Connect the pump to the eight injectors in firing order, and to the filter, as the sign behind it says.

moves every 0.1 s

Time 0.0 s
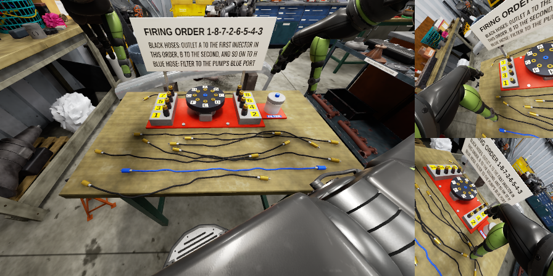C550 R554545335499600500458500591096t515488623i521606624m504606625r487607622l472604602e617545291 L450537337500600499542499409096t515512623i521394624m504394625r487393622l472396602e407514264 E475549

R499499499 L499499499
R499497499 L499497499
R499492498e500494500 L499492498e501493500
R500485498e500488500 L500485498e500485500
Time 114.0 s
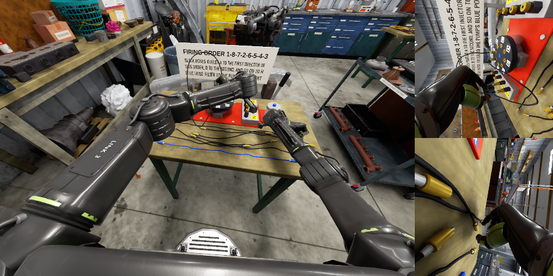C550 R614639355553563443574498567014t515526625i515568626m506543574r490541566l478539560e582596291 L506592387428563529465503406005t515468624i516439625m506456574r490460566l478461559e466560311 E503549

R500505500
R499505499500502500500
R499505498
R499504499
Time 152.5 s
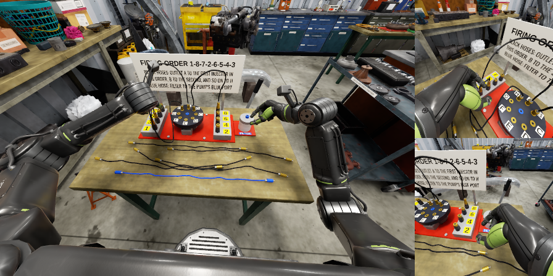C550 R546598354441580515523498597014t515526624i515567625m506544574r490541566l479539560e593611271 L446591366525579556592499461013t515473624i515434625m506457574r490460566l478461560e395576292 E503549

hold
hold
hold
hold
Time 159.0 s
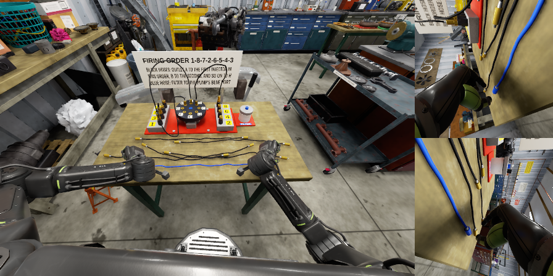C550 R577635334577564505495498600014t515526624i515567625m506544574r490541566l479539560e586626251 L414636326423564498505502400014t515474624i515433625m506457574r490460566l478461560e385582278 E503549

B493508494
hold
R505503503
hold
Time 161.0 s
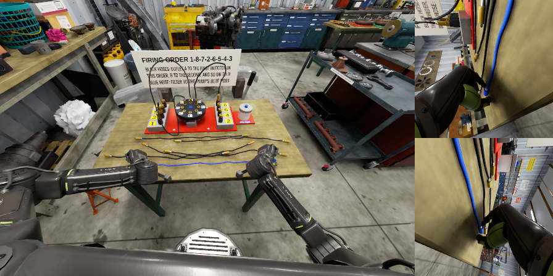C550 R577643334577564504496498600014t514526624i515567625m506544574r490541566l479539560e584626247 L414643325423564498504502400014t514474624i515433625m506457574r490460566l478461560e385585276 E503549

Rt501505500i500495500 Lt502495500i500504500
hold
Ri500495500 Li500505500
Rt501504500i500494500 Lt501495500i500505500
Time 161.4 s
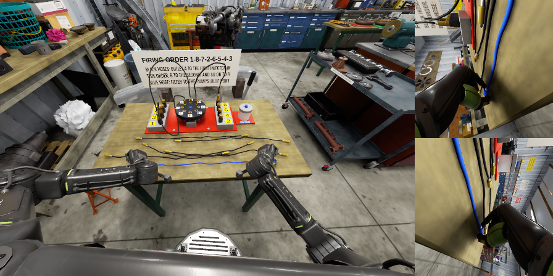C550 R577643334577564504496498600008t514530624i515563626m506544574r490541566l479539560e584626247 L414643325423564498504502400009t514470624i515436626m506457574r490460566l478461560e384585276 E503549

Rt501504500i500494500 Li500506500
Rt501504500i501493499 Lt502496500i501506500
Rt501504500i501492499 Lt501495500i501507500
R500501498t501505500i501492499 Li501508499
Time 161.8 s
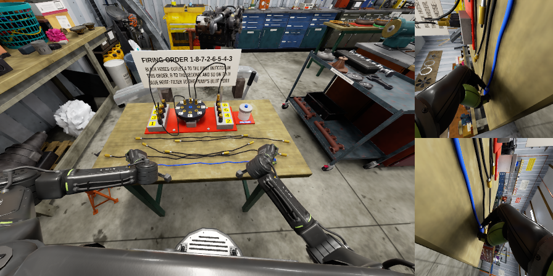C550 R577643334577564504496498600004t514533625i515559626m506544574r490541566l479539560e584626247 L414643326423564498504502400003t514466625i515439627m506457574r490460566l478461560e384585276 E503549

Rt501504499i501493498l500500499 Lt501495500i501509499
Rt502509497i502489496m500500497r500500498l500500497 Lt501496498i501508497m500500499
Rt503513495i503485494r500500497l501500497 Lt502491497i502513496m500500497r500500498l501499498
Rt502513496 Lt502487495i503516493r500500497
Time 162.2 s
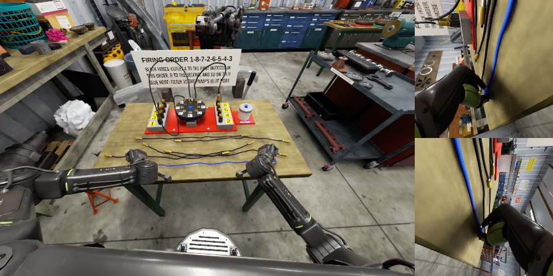C550 R577643334577564504496498600002t515534624i516558626m506544572r490541563l479539557e584626247 L414643326423564498504502400002t514465624i516441626m506457573r490460565l479461559e384585276 E503549

Rt502513496i503485495m501500497r500500497l501501497 Li503516494m500500497l501500497
Rm501500497r500500497 Lt502487496m500500497r500500497l501500497
Rm500500497 Lm500500497r500500497
Ri502484494m500500497r500500497l500500498 Lm500500497l500500498
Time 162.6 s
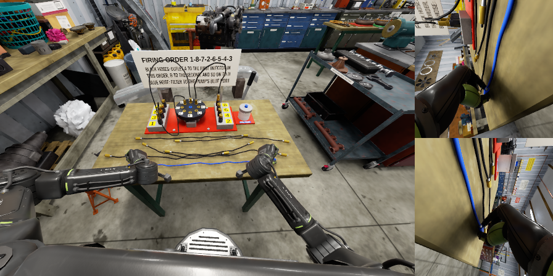C550 R577643334577564504496498600002t515535624i516558626m506544568r490541560l479540555e584626247 L414643326423564498504502400001t514465624i516441626m506456569r490460561l479461556e384585276 E503549

Lm500500497r500500497l500500498
Rt502515495i503481493m500500497r500501497l500500498 Lt502484494i503519493m500500497l500500498
R500499498t503525490i505473488m500500497l500501498 L500499498t503475490i505527488m500500497r500499497l500499498
R500498499t504528488i506469485 L500497499t504471487i506531485m500500497l500499498
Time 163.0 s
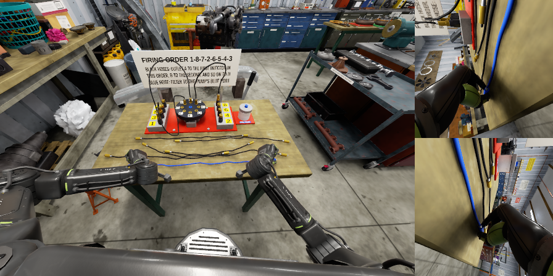C550 R577643333577564504496498600001t514535624i516557626m506544565r490541557l479541552e584626247 L413643325423564498504502400001t514465624i516442626m507456566r490459558l479460553e384585276 E503549

R501494500500501501500t504529488m500501498r499501499 L501492500500499498500r500499498
R503489502502502503500t504522492i504477490m500501498r499501499l500501499 L502487502502499497500t503478492i504523490m500499498r500499498l500499498
R503487504503503505500t503514496i502486495m500501498 L501486502503498494500t502486496i502515495m500499498
R503489504504505506500r500501499 L500487502503497492500r500499499l500499499
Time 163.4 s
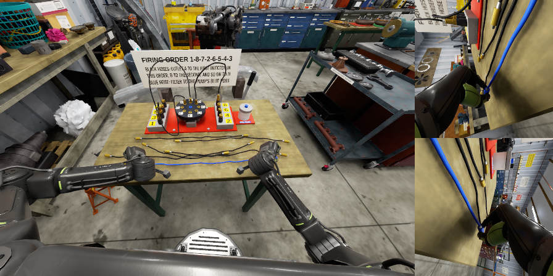C550 R577640335574567503499496600002t514534624i516557626m507545563r490542556l478542551e583626248 L414639326426568498506504400001t514465624i517442626m507455563r490458556l478459551e383583275 E503549

R502489506505507507500 L501487503504495490500r500498499
R502488508506509509500 L501485505504493488500t503486495
R502487509506510510500 L502484507503491487500
R501487510506510510500 L503484508503489486500
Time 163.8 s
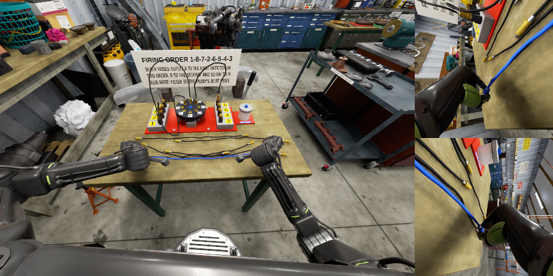C550 R578635339564577500515488598003t514534625i516557626m507545562r490543556l478542551e579627252 L415633329442581494519507402002t514465624i516442626m507455563r490457556l478458551e381580273 E503549

R502488512506510509500 L504484508502488486500
R502487512506510509500 L503484509501488486500
R502487513506509510500 L503484510501488486500e500491505
R502487514507508510500 L504483511501489486500
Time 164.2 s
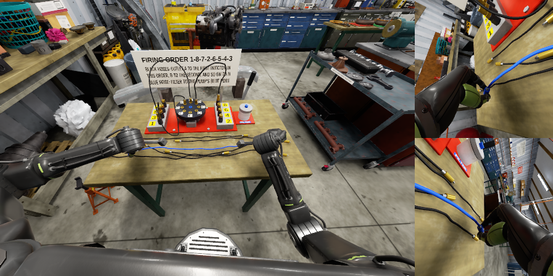C550 R578630344552585499531483594003t514534625i516557626m507545562r490543556l478542551e574626259 L417627333462592487538502407002t514466624i516442626m507455563r490457556l478458551e380577274 E503549

R502485516507507511500e494494517 L505482512502490485500
R502484518508506513500e501491518 L506481513503492484500
R502483519508506514500e504489519 L507480515505494484500
R502483521508506514500e502489519 L508480516506494484500
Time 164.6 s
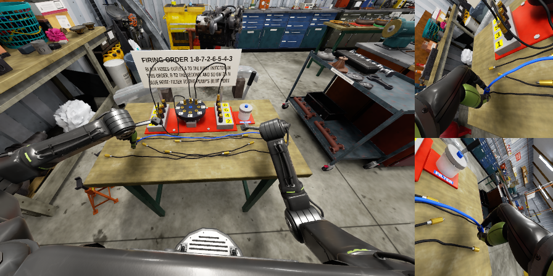C550 R577624353535594504543480588003t514534625i516557626m507545562r490543556l478542551e573622266 L421620340486598489548497412002t514466624i516442626m507455563r490457556l478458551e379574274 E503549

R501483522508505514500e504487521 L509480517506494484500
R500482524507505515500e502486522 L510480519507493484500
R500482525505506516500e499484524 L512480520507492485500
R499482526504506517500e501480525 L514479521507490486500
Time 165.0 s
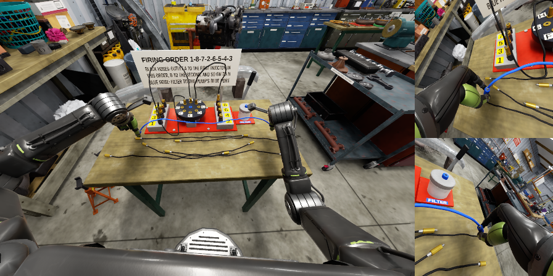C550 R576617365513599511555484582003t514534625i516557626m507545562r490543556l478542551e573616276 L426612349510599498557493418002t514466624i516442626m507455563r490457556l478458551e380573275 E503549

R498482526503505517500e503478525 L516480522507489488500
R498481526502504516500t503517494i502484494e504476524 L517481523507488489500
R498481526501503517500e500475525 L519481524507486489500
R497481527501502517500t504520493i504481493e500473524 L519481525507486490500
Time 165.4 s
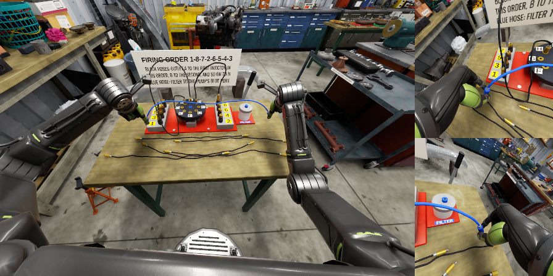C550 R574610377489599512563497578002t514534624i516557626m507545562r490543556l478542551e574606287 L434604360526596512571490430002t514465624i516442626m507455563r490457556l478458551e385575283 E503549

R496482527502501517500t504522492i504478491e502473521 L520483525507486492500
R497482526503501518500t504525490i504475489e501475518 L521483526508485493500
R496482526503500518500t505527488i502472486e503475516 L523485528508485494500
R495482527504499518500t506529487i504470485e502474516 L525486530508485494500
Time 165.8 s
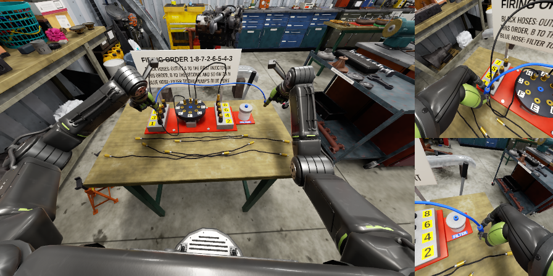C550 R570603389464592515562512578001t513535624i517557626m507545562r490543556l478542551e575594295 L443597373531591529583489446002t514465624i516442626m507455563r490457556l478458551e396576293 E503549

R497483529503500515500e498470517 L526487532506487495500
R496484530503501512500 L528489535505490497500t503484495i503517494
R491487527502501507500 L531494537
R486492524 L534500536t503481493i504520492
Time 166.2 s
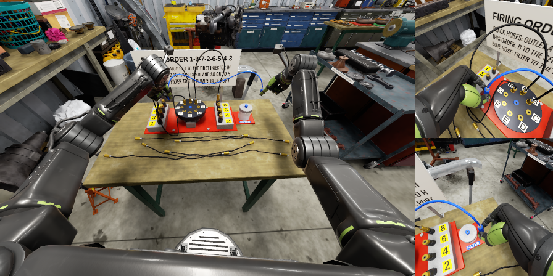C550 R566597402450585518560519578001t514535624i516557626m507545562r490543556l478542551e572581301 L456594390531588537589488455002t515465624i516442626m507455563r490457556l478458551e413574304 E503549

R481498518 L537506532t503478492i504522491
R478504513501500500500 L538512528501500501500t504475490i504525488
R479515509504500500500t506526489i505473487 L535520523504500501500t505473488i503528486
R484524506506500500500t505518493i503481492r500501499 L528528518507500501500t505470487i506530485
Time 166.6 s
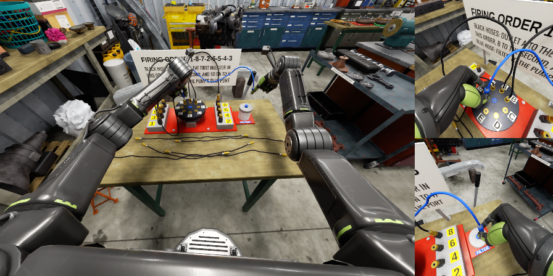C550 R557602408450584520560517579001t514535624i516557626m507545562r490543556l478542551e566576304 L471601402530587540589490455001t514465624i516443626m507455563r490457556l478458551e432572311 E503549

R491527502509500501500t505515495i503484494 L518529510509500501500
R496524500511500501500t504514496i502485495 L509524504511500501500t505470487e503515496
R498521497509501501500 L504520500509501500500t505473489i505526488
R498515497506501500500 L501515499506501500500t504481493i503519492
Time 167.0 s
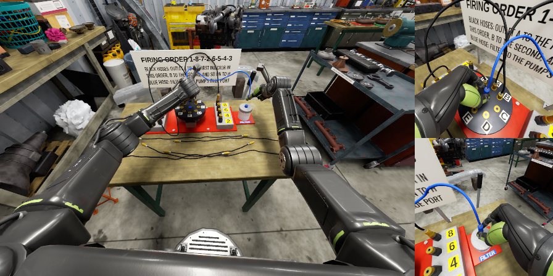C550 R555611409449580530560508580002t516534625i516558626m507545562r490543555l478542551e565589299 L475610405529582550589497454001t514465624i516443626m507455563r490457556l478458551e435579309 E503549

R499512498503500500500 L500512498503500500500t504486495i502514495
R500509499 L499508499502500500500
R500505499501500500500 L499504499
Lt502485495
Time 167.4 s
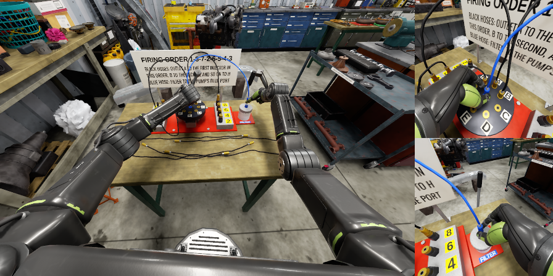C550 R555616409449579533560505580002t516534625i516558626m507545562r490543555l478542551e565592298 L475614405529580553589498454002t515465624i516442626m507455563r490457556l478458551e434582308 E503549

Rt501514495i503485494
hold
hold
hold
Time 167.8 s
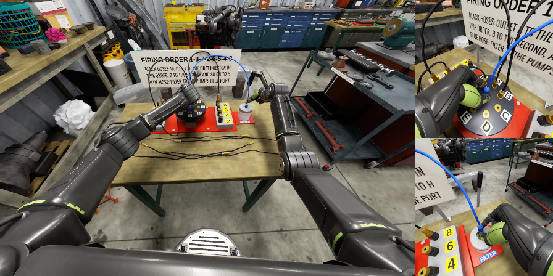C550 R555616409449579533560505580002t516534624i517558626m507545562r490543555l478542551e565592298 L475614405529580553589498454002t515465624i516442626m507455563r490457556l478458551e434582308 E503549

R499498498
R498497497 L499498498
hold
hold
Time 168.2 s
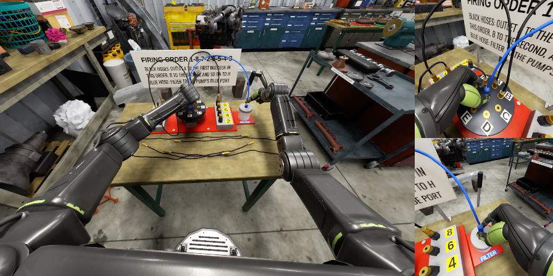C550 R555616409449579533560505580002t516534624i517558626m507545562r490543555l478542551e565593297 L475614405529580553589498454002t515465624i516442626m507455563r490457556l478458551e434582308 E503549

hold
R500500499503500500500 L499500498504500502500
R500501498506500500500 L499502496507500503500
R500502497507500500500 L499504496505500502500
